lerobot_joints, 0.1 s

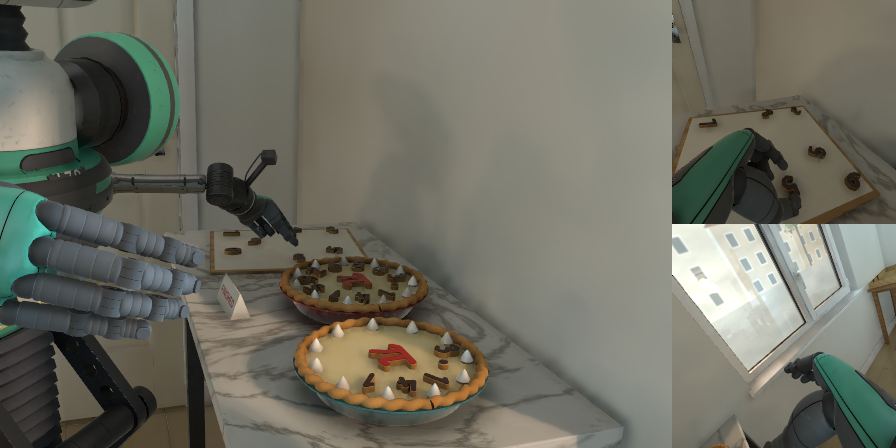R joints -10 43 42 134 -96 61 -124, 419 -285 327, 35 85 -39, 93 -35 7, 96, tips 15 -12 123, 21 106 124, 4 106 125, -13 107 122, -28 104 102. L joints -59 6 52 137 0 -58 120, 141 604 65, 59 32 -74, 47 -88 -1, 20, tips 15 -23 125, 15 -71 125, 7 -43 74, -10 -40 66, -21 -39 59. Torso joints 307. Base. Camera 704 -654 473, -34 90 -27, 93 36 3
{"right_j1.pos": -10.0, "right_j2.pos": 42.7, "right_j3.pos": 41.5, "right_j4.pos": 133.9, "right_j5.pos": -95.6, "right_j6.pos": 61.3, "right_j7.pos": -123.7, "right_grip.pos": 100, "right_thumb_x.pos": 14.9, "right_thumb_y.pos": -12.0, "right_thumb_z.pos": 123.1, "right_index_x.pos": 21.1, "right_index_y.pos": 105.6, "right_index_z.pos": 124.2, "right_middle_x.pos": 3.9, "right_middle_y.pos": 106.3, "right_middle_z.pos": 125.3, "right_ring_x.pos": -12.5, "right_ring_y.pos": 106.7, "right_ring_z.pos": 121.6, "right_little_x.pos": -28.1, "right_little_y.pos": 104.4, "right_little_z.pos": 102.2, "left_j1.pos": -58.6, "left_j2.pos": 6.3, "left_j3.pos": 52.1, "left_j4.pos": 137.2, "left_j5.pos": 0.3, "left_j6.pos": -58.2, "left_j7.pos": 120.0, "left_grip.pos": 20, "left_thumb_x.pos": 15.0, "left_thumb_y.pos": -22.8, "left_thumb_z.pos": 124.5, "left_index_x.pos": 15.2, "left_index_y.pos": -71.3, "left_index_z.pos": 125.3, "left_middle_x.pos": 6.6, "left_middle_y.pos": -43.5, "left_middle_z.pos": 74.0, "left_ring_x.pos": -10.1, "left_ring_y.pos": -40.3, "left_ring_z.pos": 65.6, "left_little_x.pos": -21.3, "left_little_y.pos": -39.1, "left_little_z.pos": 59.3, "t1.pos": 306.9, "forward.pos": 0.0, "left.pos": 0.0, "turn_left.pos": 0.0}

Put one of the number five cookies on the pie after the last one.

{"right_j1.pos": -10.0, "right_j2.pos": 42.7, "right_j3.pos": 41.4, "right_j4.pos": 133.8, "right_j5.pos": -95.6, "right_j6.pos": 61.2, "right_j7.pos": -123.8, "right_grip.pos": 100, "right_thumb_x.pos": 14.9, "right_thumb_y.pos": -12.0, "right_thumb_z.pos": 123.1, "right_index_x.pos": 21.1, "right_index_y.pos": 105.6, "right_index_z.pos": 124.2, "right_middle_x.pos": 3.9, "right_middle_y.pos": 106.3, "right_middle_z.pos": 125.3, "right_ring_x.pos": -12.6, "right_ring_y.pos": 106.7, "right_ring_z.pos": 121.6, "right_little_x.pos": -28.1, "right_little_y.pos": 104.3, "right_little_z.pos": 102.2, "left_j1.pos": -67.3, "left_j2.pos": 7.7, "left_j3.pos": 58.4, "left_j4.pos": 132.7, "left_j5.pos": 20.0, "left_j6.pos": -39.9, "left_j7.pos": 102.8, "left_grip.pos": 16, "left_thumb_x.pos": 15.0, "left_thumb_y.pos": -26.8, "left_thumb_z.pos": 123.5, "left_index_x.pos": 15.2, "left_index_y.pos": -67.3, "left_index_z.pos": 124.3, "left_middle_x.pos": 5.6, "left_middle_y.pos": -43.5, "left_middle_z.pos": 74.1, "left_ring_x.pos": -9.1, "left_ring_y.pos": -40.3, "left_ring_z.pos": 65.6, "left_little_x.pos": -20.3, "left_little_y.pos": -39.1, "left_little_z.pos": 59.3, "t1.pos": 307.4, "forward.pos": 0.1, "left.pos": -0.1, "turn_left.pos": 0.0}
